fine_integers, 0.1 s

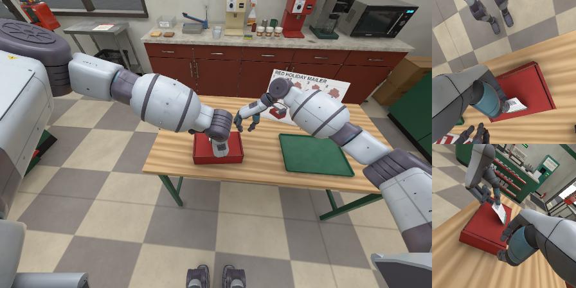R 686 -154 144, 0 0 -100, 8 100 0, 24, tips 21 36 153, 30 80 155, 6 81 155. L 603 -7 144, 83 5 -56, 53 25 81, 0, tips 22 -46 152, 25 -62 154, 9 -56 78. Base. Head 0 52. Camera 136 0 715, 62 0 -79, 0 -100 0
68562,-15376,14355,1315,31386,-58,2405,2149,3585,15333,2960,8008,15473,601,8053,15454,60324,-665,14426,13750,18179,7842,0,2161,-4640,15243,2548,-6182,15400,851,-5626,7843,0,0,0,15,9079

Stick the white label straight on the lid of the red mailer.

68564,-15373,14359,1315,31385,-58,2435,2163,3515,15258,2958,8067,15436,603,8093,15421,60264,-661,14285,13721,18147,7866,0,2383,-5641,14940,2647,-5339,15098,851,-5579,7877,-2,6,-1,17,9078
